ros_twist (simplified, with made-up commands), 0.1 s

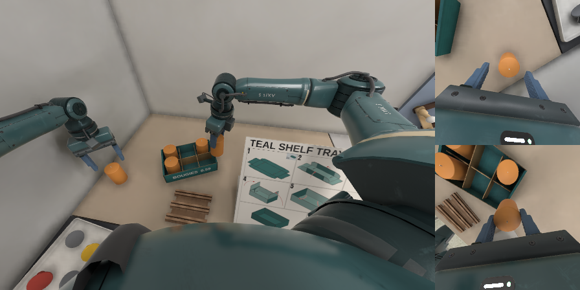R 469 -228 1002, 9 6 -99, 56 -83 0, 51. L 583 148 963, -12 -1 -99, -7 100 0, 76. Base. Head -28 47. Camera 100 -37 1417, 61 -32 -73, -46 -89 0

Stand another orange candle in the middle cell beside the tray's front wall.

right_twist: {linear: {x: 0.031, y: 0.124, z: -0.006}, angular: {x: 0.00, y: 0.00, z: 0.00}}
right_gripper: {position: 0.043}
left_twist: {linear: {x: 0.000, y: 0.000, z: 0.000}, angular: {x: 0.00, y: 0.00, z: 0.00}}
left_gripper: {position: 0.076}
cmd_vel: {linear: {x: 0.000, y: 0.000}, angular: {z: 0.00}}
head: {pan: 0.00, tilt: 0.00}
